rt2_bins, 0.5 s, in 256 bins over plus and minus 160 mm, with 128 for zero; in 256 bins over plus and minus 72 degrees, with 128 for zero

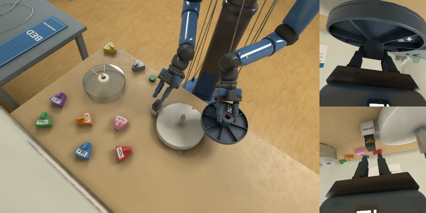R 462 -231 904, 74 -25 -63, 32 95 0, 30. L 495 67 955, 77 28 -58, -35 94 0, 51. Base. Camera 966 -111 1677, -51 -11 -85, -32 95 7

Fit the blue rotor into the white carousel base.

0 128 128 128 128 128 128 175 108 101 150 128 128 111 143 128 128 128
